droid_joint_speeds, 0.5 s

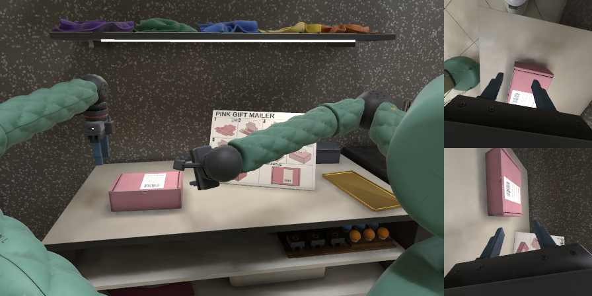R joints 110 26 -99 124 -141 86 9, 732 64 164, 90 8 -43, 42 4 90, 60. L joints 113 40 -102 78 106 -96 -73, 902 295 189, 0 0 -100, 94 -35 0, 60. Torso joints 461. Base. Camera -30 325 505, 86 -41 -32, -43 -90 0

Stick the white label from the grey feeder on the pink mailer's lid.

[0.00, 0.00, 0.00, 0.00, 0.00, 0.00, 0.00, 0.45, 0.00, 0.00, 0.00, 0.00, 0.00, 0.00, 0.00, 0.46, 0.000, 0.000, 0.000, 0.000]
